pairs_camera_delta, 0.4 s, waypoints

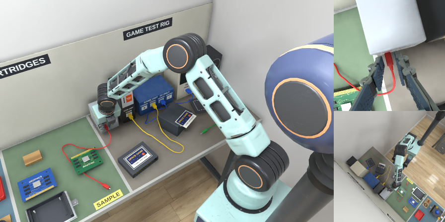R -268 64 1151, -22 42 88, 84 -37 39, 25. Base. Camera 965, 3 -68 -73

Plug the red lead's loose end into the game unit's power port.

position x=+10 y=-14 z=-57 rotation rx=+0.4 ry=-7.7 rz=-8.7
